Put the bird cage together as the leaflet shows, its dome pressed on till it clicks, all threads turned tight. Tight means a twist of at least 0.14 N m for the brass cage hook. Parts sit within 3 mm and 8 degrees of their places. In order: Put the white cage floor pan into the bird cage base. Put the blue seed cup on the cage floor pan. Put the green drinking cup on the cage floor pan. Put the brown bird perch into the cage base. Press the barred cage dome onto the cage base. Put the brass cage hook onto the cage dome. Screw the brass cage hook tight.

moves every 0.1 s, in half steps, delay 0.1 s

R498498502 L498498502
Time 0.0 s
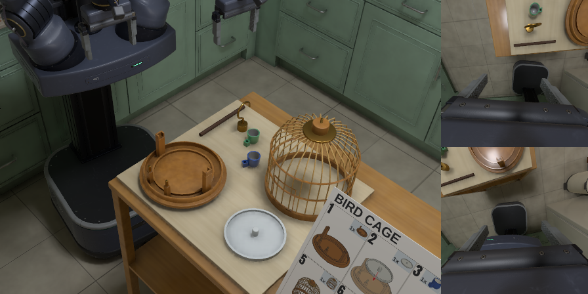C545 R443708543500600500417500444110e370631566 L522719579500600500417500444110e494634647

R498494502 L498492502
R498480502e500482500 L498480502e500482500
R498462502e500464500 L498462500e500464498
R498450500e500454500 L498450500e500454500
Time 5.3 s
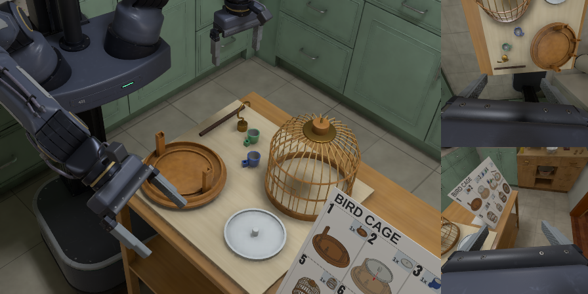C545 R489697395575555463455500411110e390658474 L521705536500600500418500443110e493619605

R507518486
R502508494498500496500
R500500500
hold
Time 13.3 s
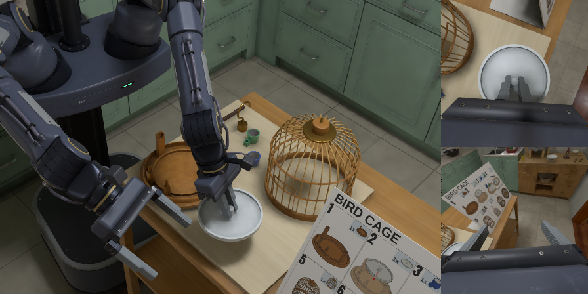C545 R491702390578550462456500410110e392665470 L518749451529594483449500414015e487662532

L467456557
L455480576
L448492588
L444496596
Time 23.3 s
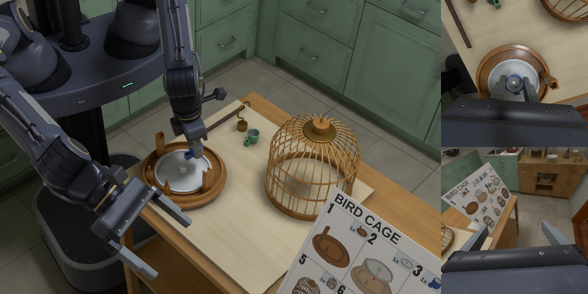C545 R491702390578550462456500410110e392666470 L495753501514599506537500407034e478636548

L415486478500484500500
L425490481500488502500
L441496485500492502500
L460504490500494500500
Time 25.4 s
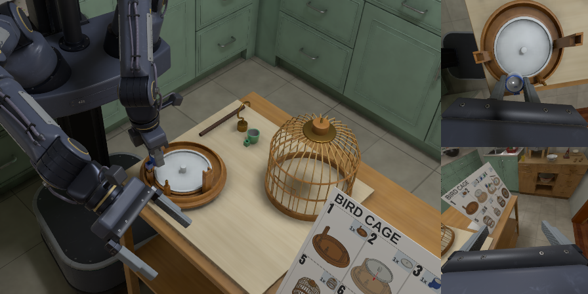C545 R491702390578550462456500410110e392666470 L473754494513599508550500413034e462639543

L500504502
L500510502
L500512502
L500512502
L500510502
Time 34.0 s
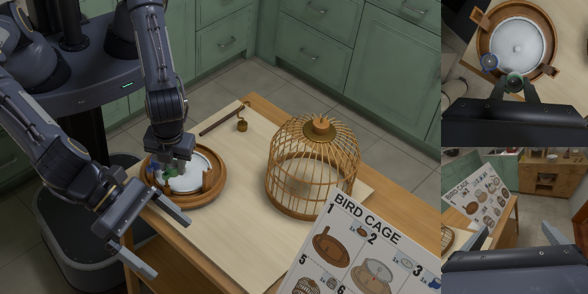C545 R491702390578550462456500410110e392666470 L484752482504599513596499474034e465647536

L502498502
hold
L502498504
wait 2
L502500500502500500500
L502500498
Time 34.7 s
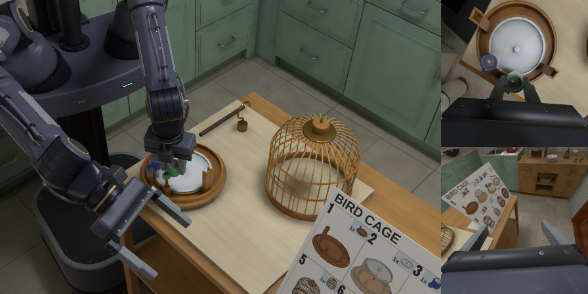C545 R491702390578550462456500410110e392666470 L484752483504599513596499474034e465647536

L502504500
L500506502
L500508502
L500506502
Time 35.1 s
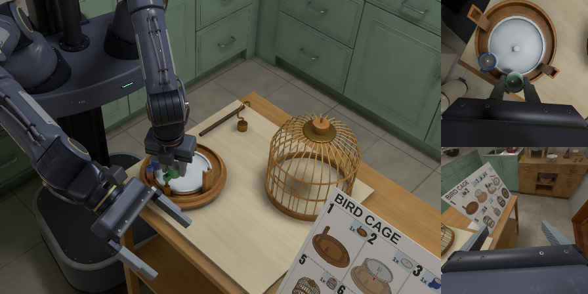C545 R491702390578550462456500410110e392666470 L485753482504599514596500474034e465648535

L500504502
L502506502
hold
hold
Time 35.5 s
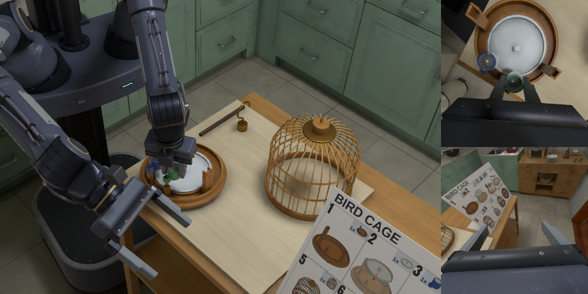C545 R491702390578550462456500410110e392666470 L484754482504599514596500474034e465649535

L500498502
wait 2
L500502502
L500508502
L502512502
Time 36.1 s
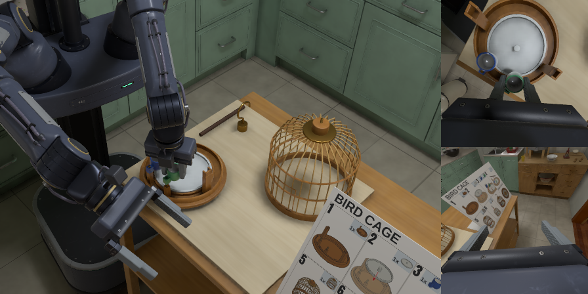C545 R491702390578550462456500410110e392666470 L484755482504599514596500474034e465649535

L502512502
L500510502
L500508502
hold
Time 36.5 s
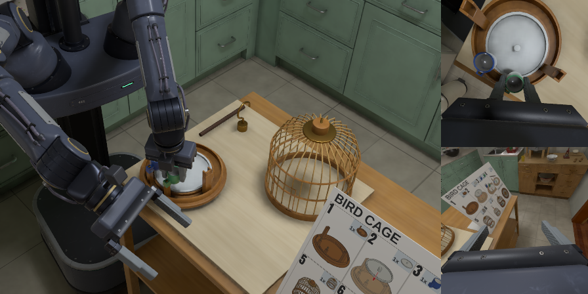C545 R491702390578550462456500410110e392666470 L484758482504599514596500474034e465651534

L502500502500500500518
hold
hold
hold
L500500504
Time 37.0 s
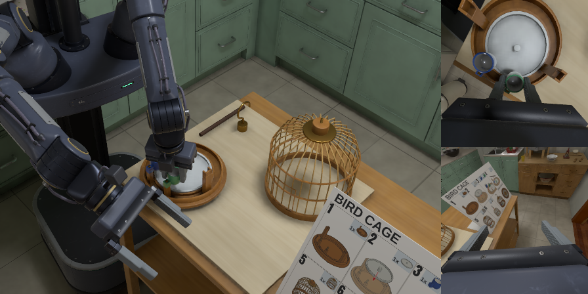C545 R491702390578550462456500410110e392666470 L485758482504599514596500473043e465651533

hold
hold
L500498502
hold
hold
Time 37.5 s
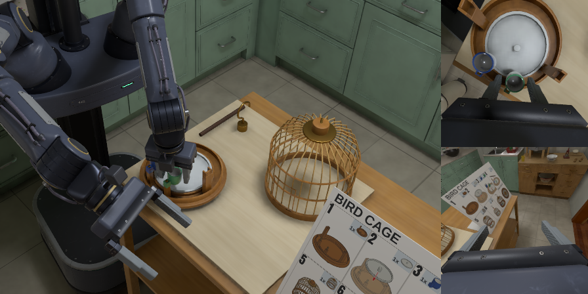C545 R491702390578550462456500410110e392666470 L485758482504599514596500474052e465651533

L500474502
L502450504
L509452520500504500500
L518470547502508502496
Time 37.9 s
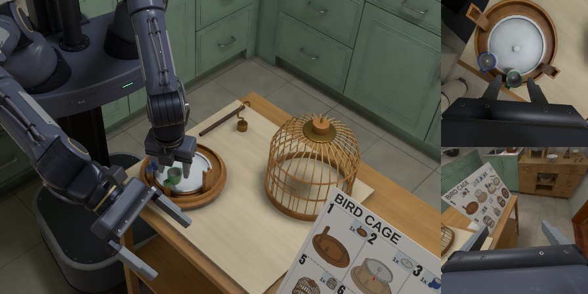C545 R491702390578550462456500410110e392666470 L485752482504599514596500473052e465649535

L527488573504512502500
L534498590506516502487
L538504598508522504500
L538508600508524504490
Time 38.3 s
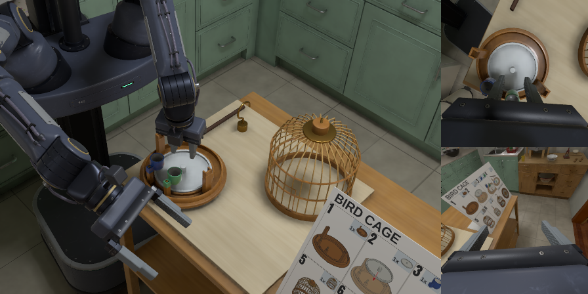C545 R491702390578550462456500410110e392666470 L491750498504598517593502463039e468640542

L536512600508524504500
L536514598508524502493
L536516598508526502500
L538518598510526502500e537488524
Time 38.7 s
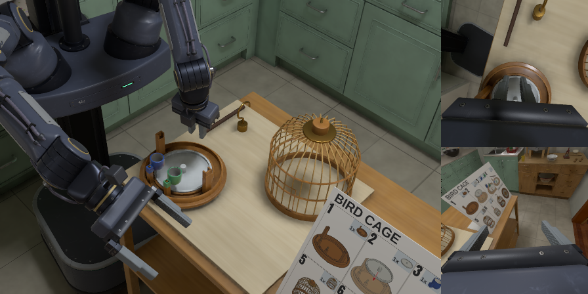C545 R491702390578550462456500410110e392666470 L499753519505598521584507447022e475634550

L536522596508522502500
L536530594508520502500
L530534583506518500500
L525536567506514500500
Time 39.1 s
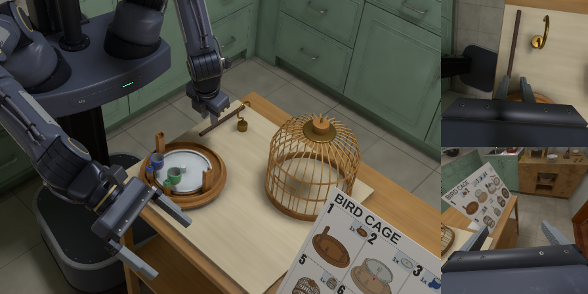C545 R491702390578550462456500410110e392666470 L506759538507596526575512435022e482632554

L516536547504510500500
L511530531502506500500
L505518516
L502510508
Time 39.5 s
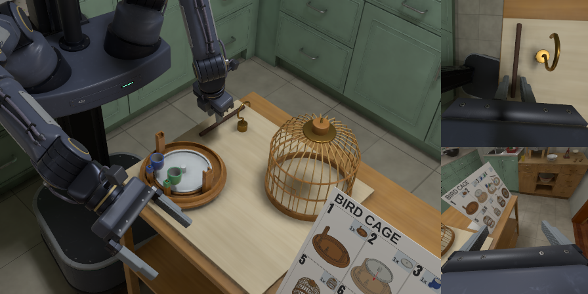C545 R491702390578550462456500410110e392666470 L510766547509596528570514430022e486636552

L500502504
hold
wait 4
L498500500
hold
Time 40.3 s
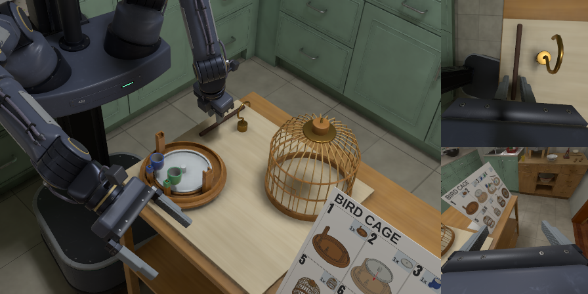C545 R491702390578550462456500410110e392665470 L510766547509596528570514430022e486637551

L498500500500502500500
L500498502
hold
L500502504
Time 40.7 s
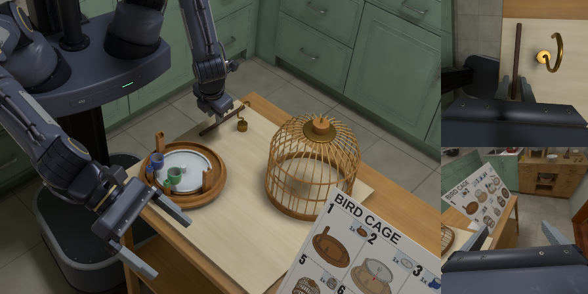C545 R491702390578550462456500410110e392665470 L510766547509596528569514429022e486637551

L502516504
L502530506
L504536508
L504532510
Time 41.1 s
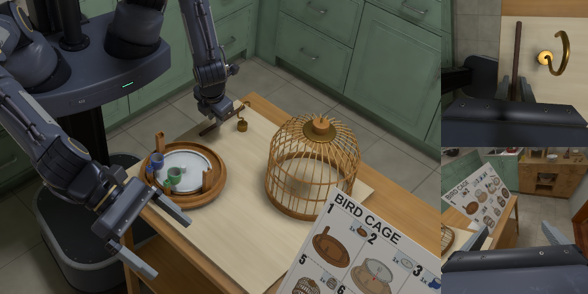C545 R491702390578550462456500410110e392665470 L510771548509596528569514429022e487639549

L502518508
hold
hold
L498498502500500498478
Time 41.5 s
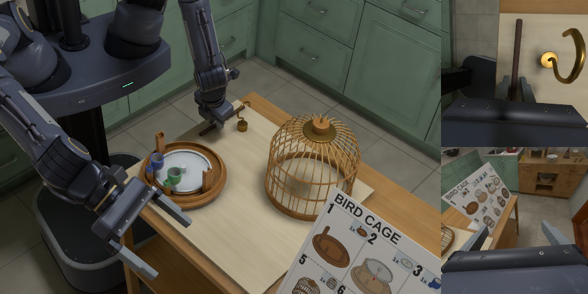C545 R491702390578550462456500410110e392665470 L511774549509596528569514429022e488643546

hold
hold
hold
hold
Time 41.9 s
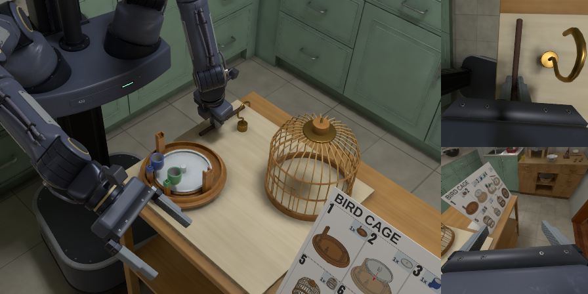C545 R491702390578550462456500410110e392665470 L510774549510596528570514429011e487643545

hold
hold
hold
L500466500
L498432498
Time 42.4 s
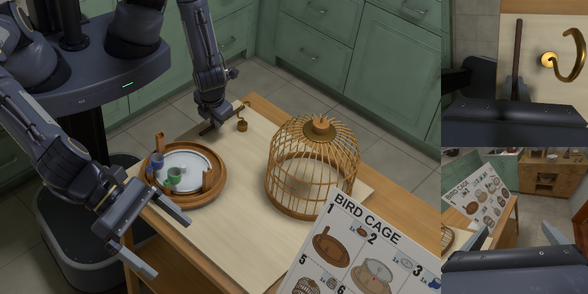C545 R491702390578550462456500410110e392665470 L510774549510596528570514430010e487643546

L491406488e481434565
L481396473500504500500
L472398453502530500500
L463416436502558500500
